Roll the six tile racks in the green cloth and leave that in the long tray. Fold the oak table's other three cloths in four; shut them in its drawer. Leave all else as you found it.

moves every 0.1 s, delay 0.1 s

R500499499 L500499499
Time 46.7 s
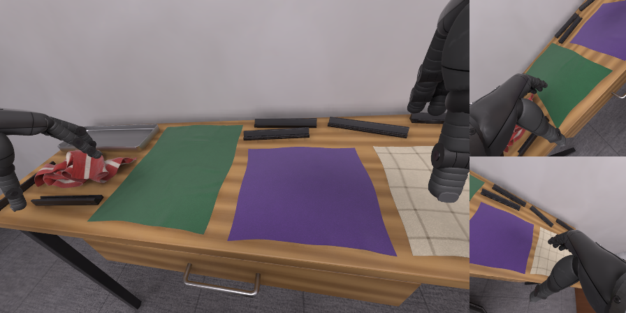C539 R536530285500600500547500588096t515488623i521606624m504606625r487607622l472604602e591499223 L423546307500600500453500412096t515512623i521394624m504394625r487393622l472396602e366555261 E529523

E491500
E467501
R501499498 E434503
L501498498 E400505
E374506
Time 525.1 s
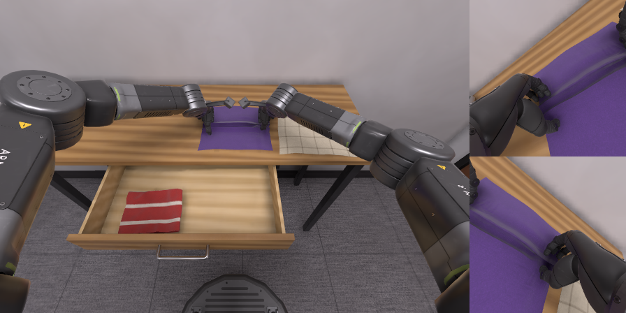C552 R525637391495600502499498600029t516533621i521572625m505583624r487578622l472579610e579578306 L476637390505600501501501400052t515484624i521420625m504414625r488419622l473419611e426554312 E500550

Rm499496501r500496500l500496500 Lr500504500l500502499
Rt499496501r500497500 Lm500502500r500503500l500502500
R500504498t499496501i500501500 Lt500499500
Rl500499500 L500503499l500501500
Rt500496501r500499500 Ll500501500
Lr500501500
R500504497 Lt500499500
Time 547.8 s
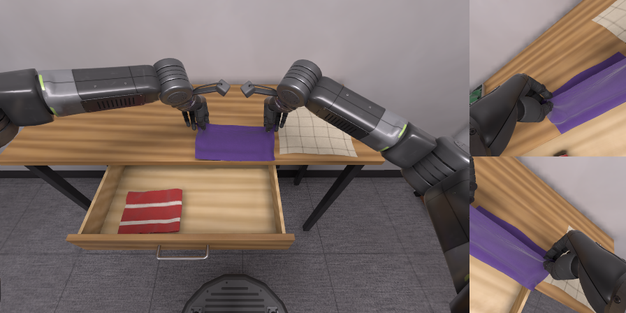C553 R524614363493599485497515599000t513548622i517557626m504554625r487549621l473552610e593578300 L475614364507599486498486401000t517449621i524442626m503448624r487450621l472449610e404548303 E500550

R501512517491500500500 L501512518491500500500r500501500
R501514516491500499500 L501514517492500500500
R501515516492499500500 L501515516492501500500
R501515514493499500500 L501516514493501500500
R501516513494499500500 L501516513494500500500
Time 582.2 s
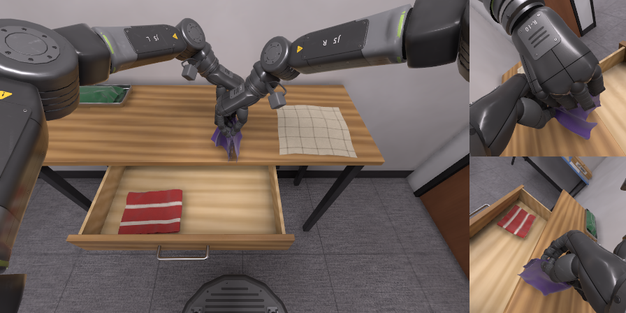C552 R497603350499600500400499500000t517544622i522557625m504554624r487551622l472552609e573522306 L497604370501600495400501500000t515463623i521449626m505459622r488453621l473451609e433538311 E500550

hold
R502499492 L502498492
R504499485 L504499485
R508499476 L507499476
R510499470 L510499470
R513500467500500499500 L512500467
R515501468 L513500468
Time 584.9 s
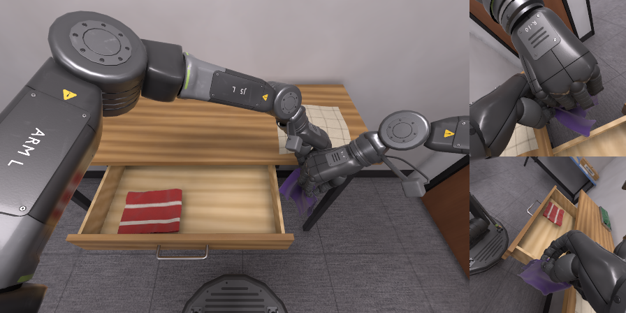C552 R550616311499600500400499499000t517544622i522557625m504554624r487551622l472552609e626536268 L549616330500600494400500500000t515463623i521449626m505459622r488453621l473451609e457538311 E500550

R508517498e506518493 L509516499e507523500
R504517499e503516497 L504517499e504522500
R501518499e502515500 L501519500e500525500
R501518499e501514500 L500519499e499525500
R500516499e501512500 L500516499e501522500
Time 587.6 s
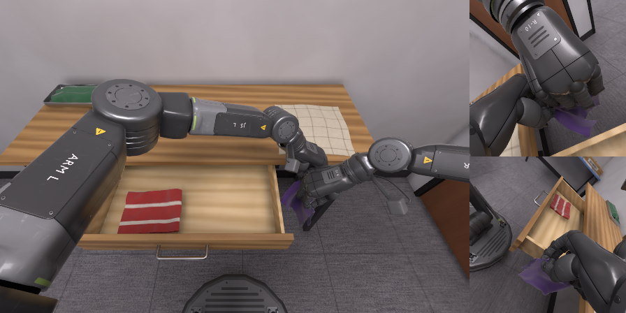C552 R550631310501600500400501500000t517544622i522557625m504554624r487551622l472552609e627549271 L549632329503600495400503500000t515463623i521449626m505459622r488453621l473451609e452560313 E500550

R479501495500500497500 L479501496501500497500e478499502
R480501495501500497500 L479501495501500497500e478498501
R479501494501500497500 L479501495500500497500
R478501493500500497500 L479501494500500497500
R479501494500500497500 L479501494500500497500
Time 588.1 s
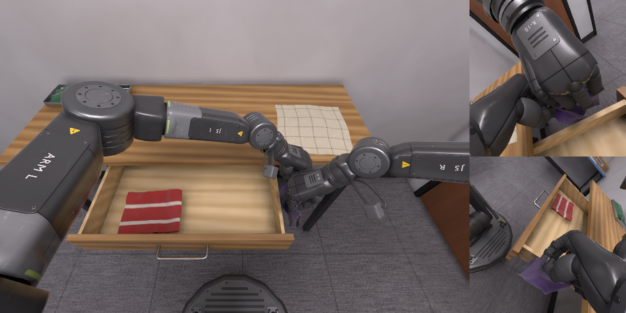C552 R540633308506600500400506500000t517544622i522557625m504554624r487551622l472552609e621548279 L540633328508600495400508499000t515463623i521449626m505459622r488453621l473451609e440560313 E500550

R479500495500500497500i498483493 L479501495500500497500
R479500495500500497500 L478501496500500497500
R478500495500500496500e484502519 L478501496500500496500
R479501496500500496500t502524488e485507517 L478501497500500496500
R479502497500500496500 L479501497500500496500
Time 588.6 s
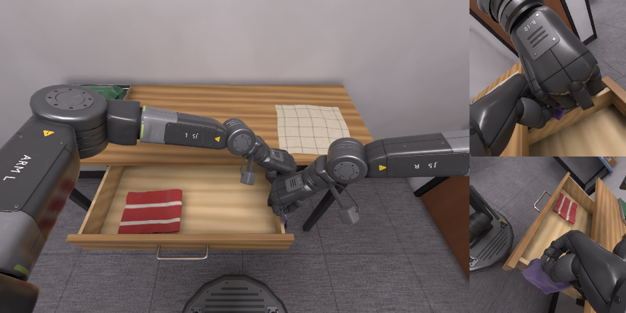C552 R531634306512599500401512500000t516544622i522557625m504554624r487551622l472552609e614548289 L530634326514599496401514499000t515463623i521449626m505458622r488453621l473451609e429561312 E500550

R479503498500500495500 L480503498500500495500
R479504498501500495500i498482493m501493497e479507519 L480504498500500495500
R480507498501500495500e483518515 L480507499499500495500
R481509498500500495500r500499500e489541507 L481508499500500495500
R485509498500500495500l500499500e495550500 L484510499500499496500
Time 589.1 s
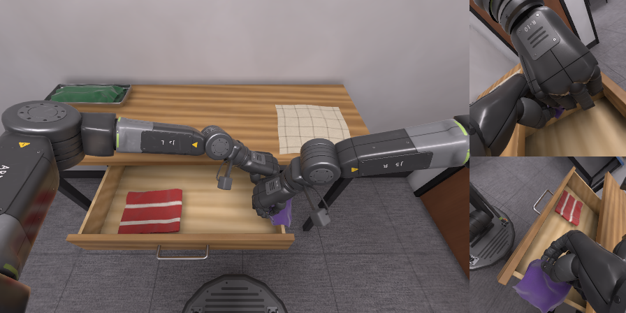C552 R522636305519598500402519500000t516544622i521556626m505554624r487551622l472552609e606555296 L522636325521598495402521498000t515463623i521449626m505458623r488453621l473451609e417568307 E500550

R489506499e495547496 L488507500500499496500
R495503499500501498500m500492497e498527496
hold
Rt503525487
Ri499482492r500498499
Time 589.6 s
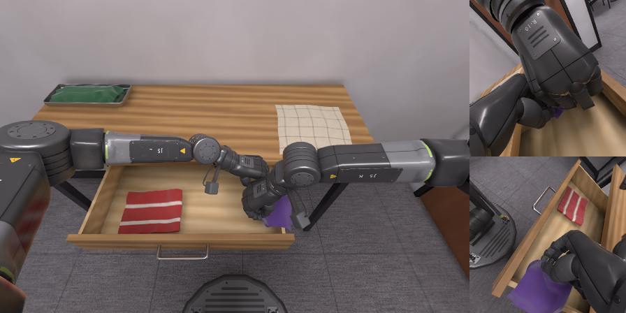C552 R518639305524597500403524500000t516543623i521556626m504554625r487551622l472551609e604568295 L518639325526597495403526498000t515462623i521449626m505458623r488453621l473451609e414572305 E500550

hold
L499499499
Ri496483493
hold
R498501499e499505500 L498501500
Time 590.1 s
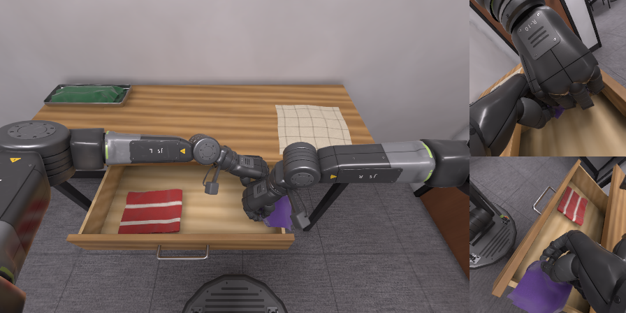C552 R518639305524597500403524500000t516543623i523555626m504554625r487550622l472551609e604568295 L518639325525597495403525498000t515462623i521449626m505458623r488453621l473451609e413572305 E500550

R495503499500500499500e496513500 L495503500500500499500
R490507499500499497500t503526487e490525500 L490507499500501498500
R485510499501499496500e484533500 L485510499501501496500
R482513499501499496500e480536500 L482513499501500496500
R482515499501500496500i497482492m500492496l500499500e479534500 L481514500500500496500
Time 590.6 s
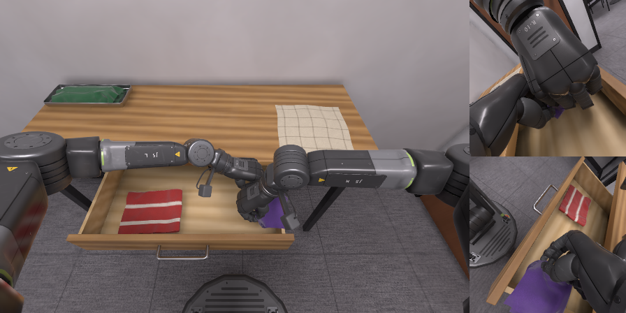C552 R514642305527596500404527499000t516544623i522556626m504554625r487550622l472551609e601576295 L514642325529596495404528499000t515462623i521449626m505458623r488453621l473451609e410576302 E500550

R483515500500500496500e478529500 L482514500500500497500
R483516500500500497500e478526500 L483515500500500497500
R483516499500500497500e479522500 L484516499500500497500
R484517499e480519500 L484517499500500497500
R483516499501500498500e480517500 L484516499500500498500
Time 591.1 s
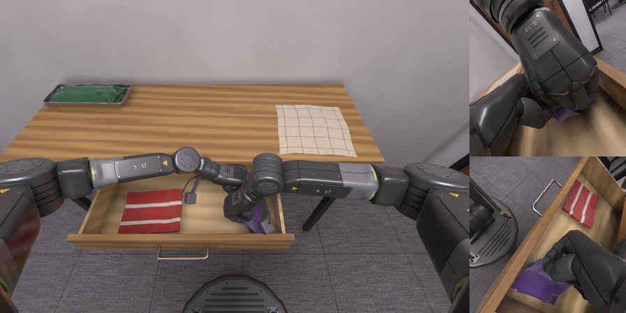C552 R506650305532595500405532499000t513544622i516556626m503553625r487549622l472550609e589591296 L505651325534594495406534498000t515462623i521449626m505458623r488453621l473451609e403587293 E500550

R483516499501500498500e480516500 L484515500500500498500
R482514499500500498500e479515500 L484513500500500498500
R482511500500500498500e478513500 L482512500500500498500
R481510499500500498500e477512500 L481510500500500498500
R480509499501500498500e476511500 L479509499500500498500
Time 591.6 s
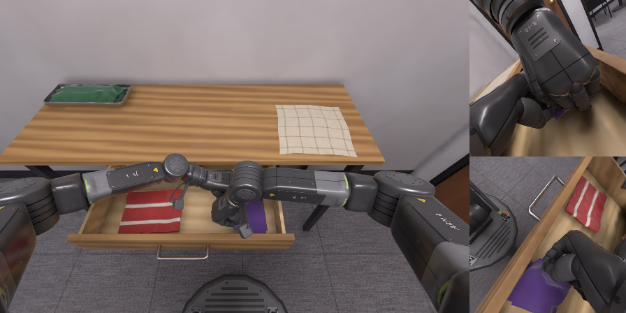C552 R497657305536593500407536499000t513544622i517556626m503553625r487549622l472550609e579598296 L497657325537593495407537498000t515462623i521449626m505458623r488453621l473451609e400593287 E500550

R479508499501500498500e476511500 L479508499500500498500
R478506499e475509500 L478506500
R479505499500500499500e476508500 L479505500500500499500
R479503499500500499500e477506500 L479503500500500499500
R480502499500500499500 L480503500
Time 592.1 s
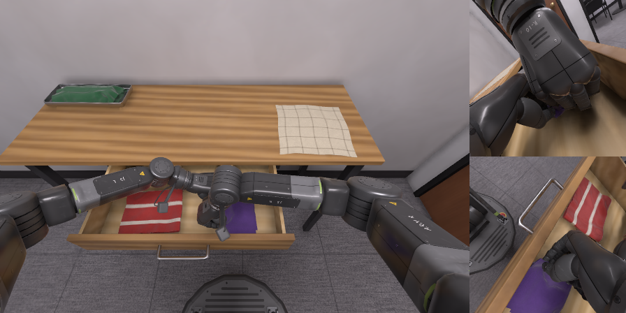C552 R487661305538592500408538499000t513544622i517556626m503553625r487549622l472550609e567602296 L487661325540592495408540498000t515462623i521449626m505458623r488453621l473451609e395595281 E500550

R480501500 L480502499500500499500
R480501499500500499500 L480501499
R480501499 L480500500501500499500
R480500499 L481501500
R481500500 L481501500
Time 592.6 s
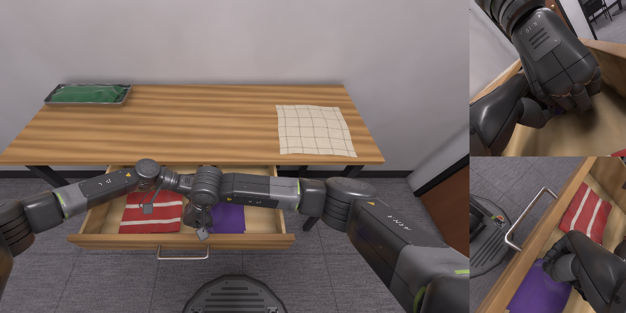C552 R477662306540592500408540499000t513544622i517556626m503553625r487549622l472550609e557603296 L477662325541591496409541498000t515462623i521449626m505458623r488453621l473451609e391594277 E500550

R484500500 L484500500
R487499499 L487499499
R492499499 L492499499500500500500
hold
hold
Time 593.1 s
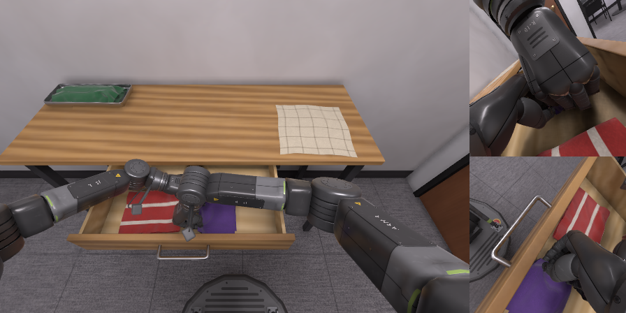C552 R472662306540592500408540499000t513544622i517556626m503553625r487549622l472550609e551602296 L471662325541591496409541498000t515462623i521449626m505458622r488453621l473451609e389594275 E500550

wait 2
L500499500
hold
R502499499
L501499499
hold
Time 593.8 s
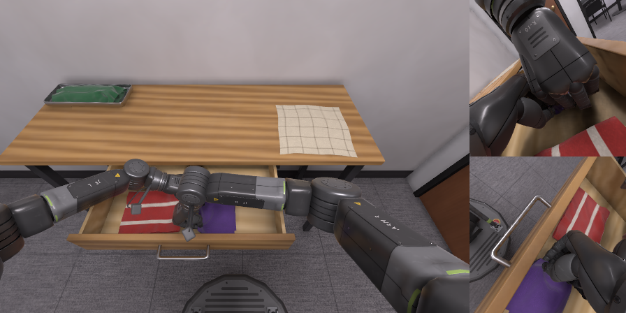C552 R472662306540592500408540499000t513544622i517556626m503553625r487549622l472550609e551603296 L471662325541591496409541498000t515462623i521449626m505458622r488453621l473451609e389594275 E500550

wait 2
R499499499 L498499500
R496499499 L496499500
R492499499 L493499500
R490499499500501499500 L491499500
R491499500 L491499500499499500500
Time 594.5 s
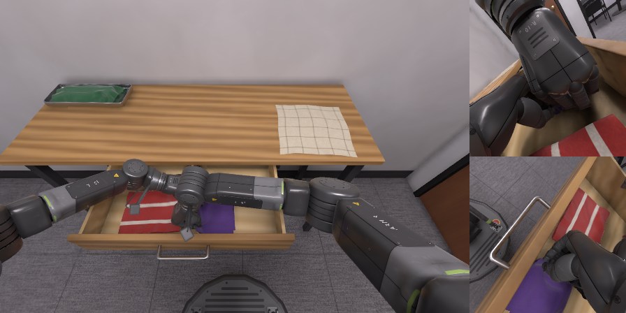C552 R470662306540592500408540499000t513544622i517556626m503553625r487549622l472550609e548602296 L469662325541591496409541498000t515462623i521449626m505458622r488453621l473451609e388593274 E500550

R494499500 L494500500
R497499499 L497500500
hold
hold
hold
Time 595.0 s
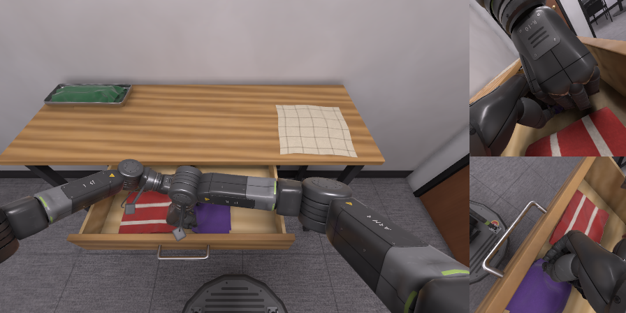C552 R467662306541591500409541500000t513544622i517556626m503553625r487549622l472550609e546602296 L467662326542591495409541497000t515462623i521449626m505458622r488453621l473451609e388593274 E500550

R501499499501500501500t505522489i503483493m502495497r500501500l500502500 Lt503476489i498518492m500500499r500498501l499498501
Rt503506497i503494497m501503499r500508501l499507501 Lt501490496i499505497m499490502r499490501l498492501
Rt501488501i503507499m501512500r499517501l499513501 Lt500506501i500488501m499481503r500483501l499482501
Rt500482502i500512500m500514501r500513500l500515500 Lt500513502i500483501m499477503r500480501l500480500
Rt500479502i500513500m500512501r501509499 Lt500517502i500482499m500481501r501488499l501487499
Rt500489501i500507500m500505500r501506499l501508499 Lt500509500i500492498m500490500l501494499
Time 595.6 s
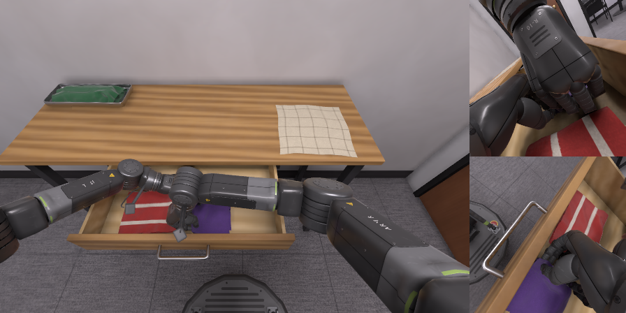C552 R467662306540592501408540500013t515535623i521562625m504563625r486563622l471563610e547602296 L467662326542591495409541497011t515466624i521439627m504441625r487437622l471435610e388593274 E500550

Rt500497500i500501500m500501500 Lt500503500i500498499m500497500r500499499
Rr500502500 Li500501500
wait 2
L501498499t500499500
R500499499 L501498499501500500500
R498498499500500501500 L499498499501501501500
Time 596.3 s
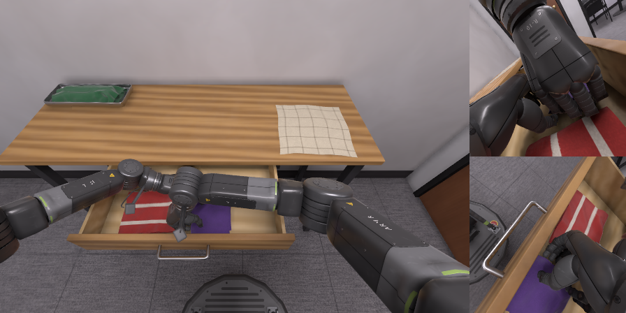C552 R467662306540592501408540500028t515525624i521568625m504568625r487569622l472571609e547602296 L467662326542591495409542497028t515475625i521431625m504432625r488431621l472429609e388593274 E500550

R496498499500500502500 L497498499
R494498500500500502500 L494498499500500502500
R492498500500500502500 L492498499500500502500
R488497499500500503500 L489497499501500503500
R485497499500500504500 L485497500501500503500
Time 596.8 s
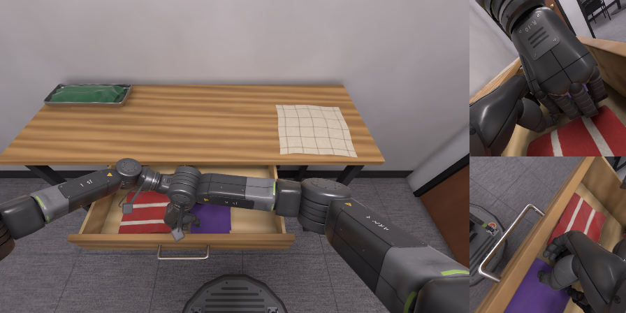C552 R464662306538593501407538500028t515525624i521568625m504568625r487569622l472571609e545602295 L464662325539592495408539498028t515475624i521431625m504432625r488431621l472429609e386591273 E500550

R483496499500500505500 L483495500500500504500
R483493500501500506500 L483492500500500506500
R484486501501500508500 L485485501500501508500
R487476502500500510500 L487477502500501510500
R493468502500500511500e510494507 L492468503500501511500
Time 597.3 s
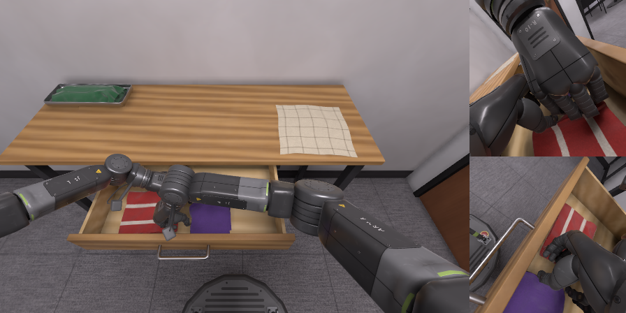C552 R456658306528596501404528500028t515525624i521568625m504568625r487569622l472571609e543602295 L456658326531595496405531499028t515475624i521432625m504432625r488431621l472429609e382584273 E500550

R500464502500500511500 L498463503500500511500
R505459501500500511500 L506458504500501511500
R510456501500500510500e520500502 L510455505500501511500
R512456501500500509500e518502500 L513455505500501509500
R513463500500500507500e515503499 L513462504500500507500
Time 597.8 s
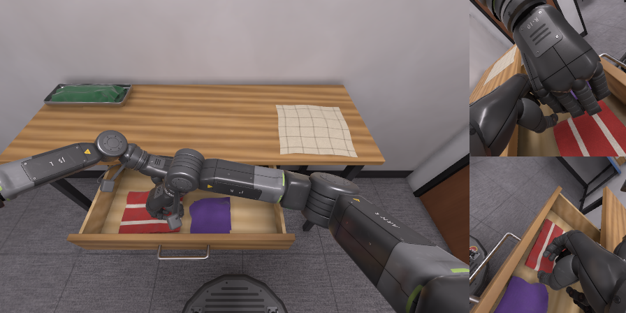C552 R456640307511599501401511500028t515525624i521568625m504568625r487569622l472571609e552601297 L456640328513599496401513500028t515475624i521432625m504432625r488431621l472429609e379572277 E500550

R510475499500500504500e510501500 L510474502499500505500
R506487499e504501500
L502495499
hold
hold
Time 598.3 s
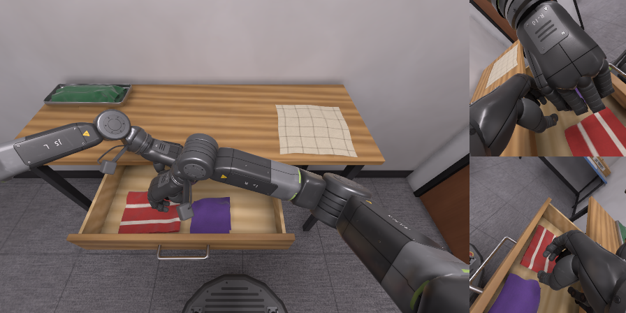C552 R459631307506600501400506500028t515525624i521568625m504568625r487569622l472571609e554601297 L458631329507600495400507500028t515475624i521432625m504432625r488431621l472429609e380568280 E500550

hold
hold
L502499500
L503499499
L503499499
hold
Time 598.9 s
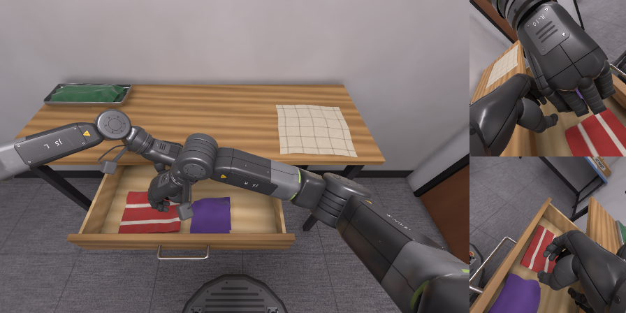C552 R459631307506600501400506500028t515525624i521568625m504568625r487569622l472571609e554601297 L459631329507600495400507500028t515475624i521432625m504432625r488431621l472429609e380568280 E500550

hold
hold
B500497500
B500488499
B501472498
R504498499500500501500 B502457497
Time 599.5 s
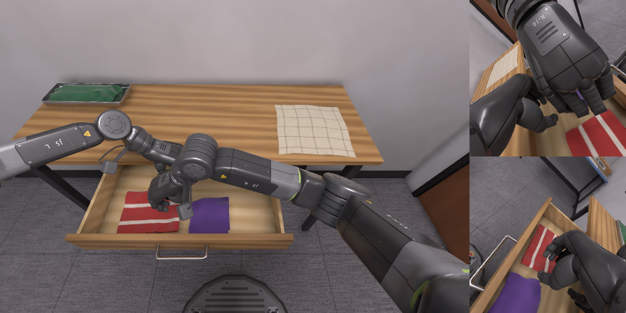C552 R460631307507600501400507500028t515525624i521568625m504568625r487569622l472571609e557601297 L460631329508600495400508500028t515475624i521432625m504432625r488431621l472429609e383568280 E500550

R507498500 B502447497
B502444496
B502448497
B502457497
B501472498
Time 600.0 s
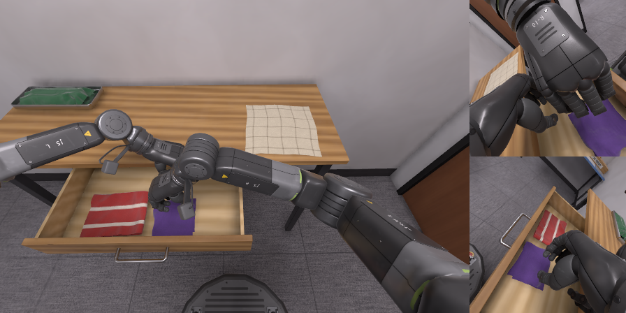C552 R458631307505600501400505500028t515525624i521568625m504568625r487569622l472571609e550601297 L458631329507600495400507500028t515475624i521432625m504432625r488431621l472429609e376568280 E500550

B501487499
hold
hold
hold
hold
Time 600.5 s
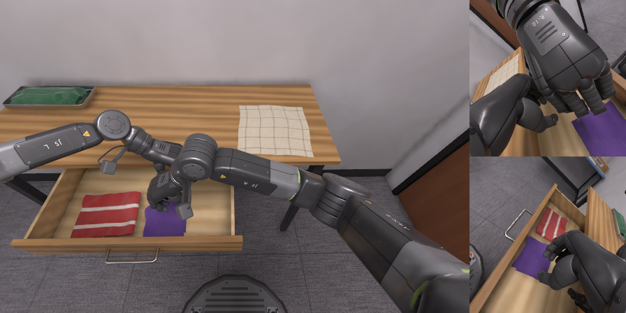C552 R459631307506600501400506500028t515525624i521568625m504568625r487569622l472571609e555601297 L459631329508600495400508500028t515475624i521432625m504432625r488431621l472429609e381568280 E500550

hold
hold
hold
hold
hold
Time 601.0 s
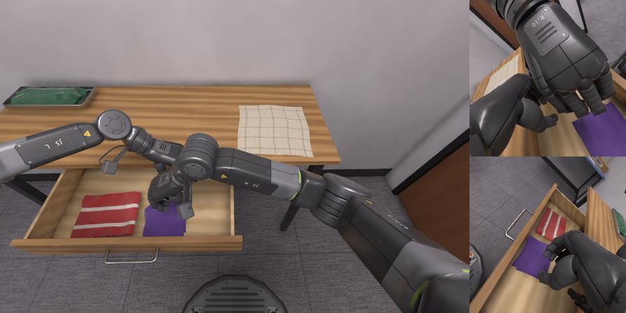C552 R459631307505600501400505500028t515525624i521568625m504568625r487569622l472571609e554601297 L459631329507600495400507500028t515475624i521432625m504432625r488431621l472429609e380568280 E500550

Le500492503
L502499499e500484505
L502498499e501479507
Le502479507
Le502480506
